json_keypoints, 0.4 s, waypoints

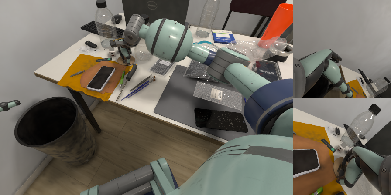R 667 -138 7, 1 0 -100, 100 9 1, 8, tips 18 30 107, 19 62 108, 7 45 65, -10 43 57. L 480 255 121, 71 -68 -20, -69 -72 -1, 96, tips 15 12 123, 21 -106 124, 4 -106 125, -13 -107 122. Camera 117 -28 407, 59 -24 -77, -37 -93 0
{"right": {"points": [666.1, -137.9, 127.3, 653.0, -139.0, 7.2, 681.3, -136.3, 7.5], "thumb": [17.7, 29.8, 106.6], "index": [19.1, 61.9, 107.8], "middle": [6.5, 44.5, 64.6], "ring": [-10.0, 42.8, 57.1]}, "left": {"points": [394.9, 336.0, 145.0, 439.9, 213.0, 120.3, 520.2, 296.7, 121.7], "thumb": [15.0, 12.0, 123.1], "index": [21.1, -105.6, 124.2], "middle": [4.0, -106.2, 125.3], "ring": [-12.6, -106.9, 121.5]}}

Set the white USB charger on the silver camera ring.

{"right": {"points": [666.3, -79.0, 170.4, 674.6, -107.9, 53.5, 697.6, -95.0, 54.9], "thumb": [17.7, 31.3, 106.6], "index": [18.2, 62.4, 107.7], "middle": [6.5, 43.5, 74.1], "ring": [-10.0, 40.8, 65.3]}, "left": {"points": [395.1, 336.2, 144.8, 440.0, 213.1, 120.3, 520.3, 296.9, 121.8]}}
